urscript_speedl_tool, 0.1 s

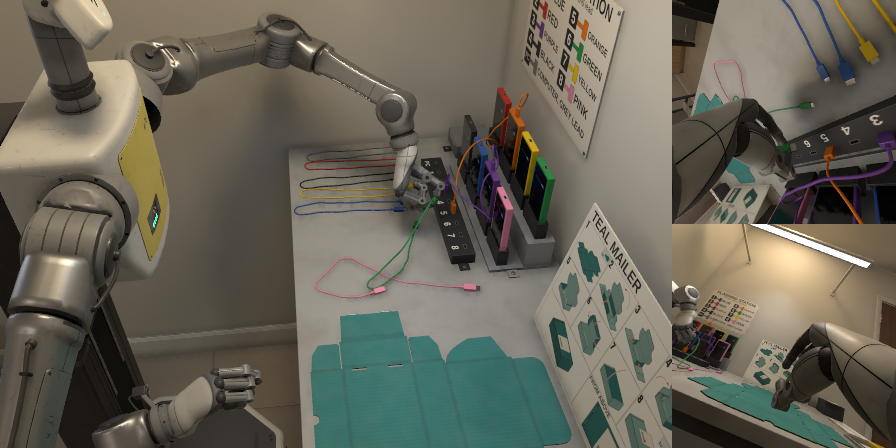R -176 929 663, 81 44 38, 47 -88 2, 9, tips 17 33 122, 18 68 124, 7 47 81, -11 44 71. L 190 932 1158, 78 58 -25, 62 -65 43, 2, tips 18 -39 121, 19 -64 123, 7 -49 67, -11 -47 60. Base. Camera 1025, -3 65 76, 100 4 0

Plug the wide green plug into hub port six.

speedl(in_tool([0.000, 0.000, 0.000, 0.00, 0.00, 0.00]), a=5) # right
rq_move(233) # right
set_thumb([0.000, 0.000, 0.000]) # right
set_index([0.000, 0.000, 0.000]) # right
set_middle([0.000, 0.000, 0.000]) # right
set_ring([0.000, 0.000, 0.000]) # right
speedl(in_tool([-0.008, 0.017, 0.049, -0.38, -0.02, -1.07]), a=5) # left
rq_move(255) # left
set_thumb([0.000, 0.000, 0.000]) # left
set_index([0.000, 0.000, 0.000]) # left
set_middle([0.000, 0.000, 0.000]) # left
set_ring([0.000, 0.000, 0.000]) # left
set_base([0.000, 0.000, 0.00])
